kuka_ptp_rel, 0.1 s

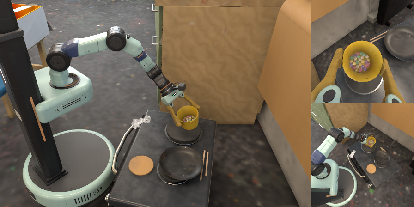R joints 38 66 79 -98 28 -27, 370 -381 110, 15 -72 -68, -95 9 -30, 93. Torso joints 347. Camera -335 -879 809, 57 56 -60, 70 -71 1

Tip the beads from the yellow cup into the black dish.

PTP_REL {A1 1.69, A2 0.51, A3 -0.42, A4 -2.92, A5 -0.22, A6 5.77}
GRIP(91.0)
